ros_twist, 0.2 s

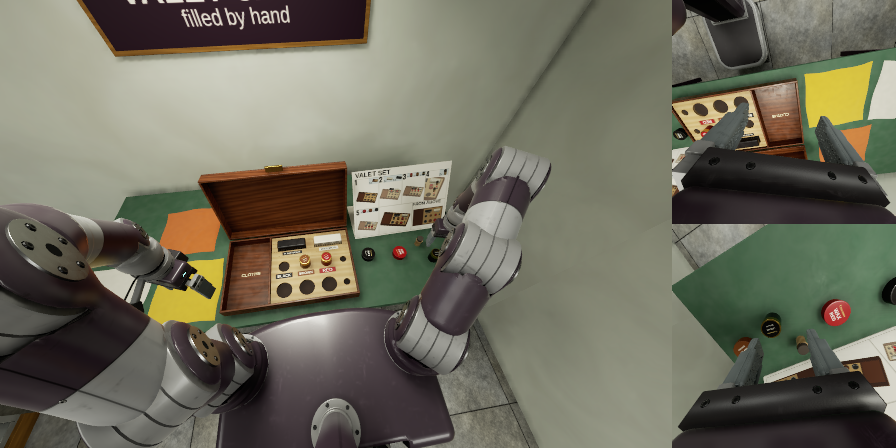R 378 -451 938, 1 1 -100, 25 97 1, 62. L 250 320 1125, 1 1 -100, 34 94 1, 94. Base. Head -8 55. Camera 13 -11 1670, 57 -8 -82, -14 -99 0

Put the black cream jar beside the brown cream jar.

right_twist: {linear: {x: -0.010, y: -0.108, z: -0.070}, angular: {x: 0.00, y: 0.00, z: -0.06}}
right_gripper: {position: 0.062}
left_twist: {linear: {x: -0.001, y: -0.002, z: 0.001}, angular: {x: 0.00, y: 0.00, z: 0.00}}
left_gripper: {position: 0.094}
cmd_vel: {linear: {x: 0.000, y: 0.000}, angular: {z: 0.00}}
head: {pan: 0.00, tilt: 0.00}
